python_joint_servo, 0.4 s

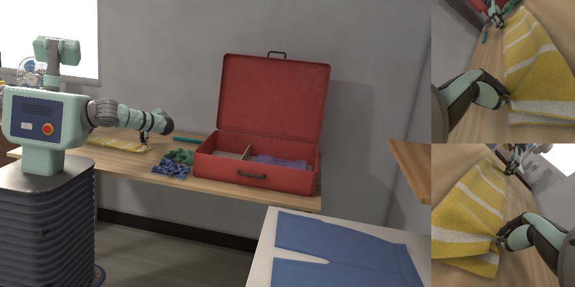R joints 66 53 -53 74 114 -65 -23, 613 -199 25, 0 0 -100, 45 89 0, 0, tips 12 39 102, 19 47 105, 2 45 104. L joints 71 47 -57 64 118 -67 -28, 636 173 25, 0 0 -100, -40 92 0, 0, tips 9 -36 102, 16 -45 104, 2 -48 105. Torso joints 185. Base. Camera -1387 -1005 748, 93 19 -31, 22 -97 8
right.servo_j([1.149, 0.924, -0.933, 1.284, 1.995, -1.133, -0.397])
right.gripper.move(0.000)
right.move_thumb(0.012, 0.039, 0.102)
right.move_index(0.019, 0.047, 0.105)
right.move_middle(0.002, 0.045, 0.104)
left.servo_j([1.243, 0.813, -0.986, 1.112, 2.063, -1.167, -0.495])
left.gripper.move(0.000)
left.move_thumb(0.009, -0.036, 0.102)
left.move_index(0.016, -0.045, 0.104)
left.move_middle(0.002, -0.048, 0.105)
torso.move(0.185)
base.move(0.000, 0.000, 0.000)

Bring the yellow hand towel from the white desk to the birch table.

right.servo_j([1.155, 0.904, -0.931, 1.248, 1.998, -1.137, -0.416])
right.move_thumb(0.016, 0.061, 0.090)
right.move_index(0.016, 0.029, 0.096)
right.move_middle(0.004, 0.037, 0.100)
left.servo_j([1.248, 0.792, -0.983, 1.071, 2.066, -1.172, -0.517])
left.move_thumb(0.016, -0.059, 0.090)
left.move_index(0.017, -0.030, 0.096)
left.move_middle(0.004, -0.039, 0.101)
